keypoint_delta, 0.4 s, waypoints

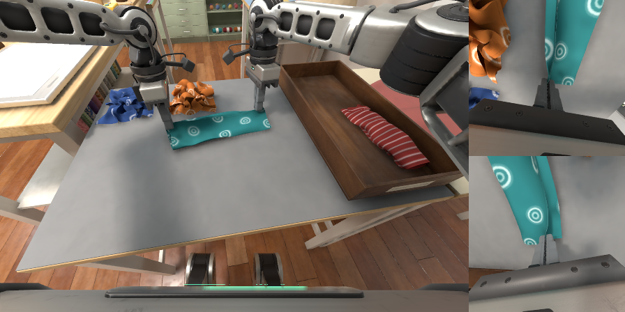R 72 308 427, 2 99 -13, -29 13 95, 2. L -178 308 345, 2 99 -13, 29 -13 -95, 3. Base. Head 0 53. Camera 352, 0 80 61, 100 0 0

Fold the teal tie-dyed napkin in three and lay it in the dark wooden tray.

R506474480498502507496500516 L506474481499502508496500517 B500500500
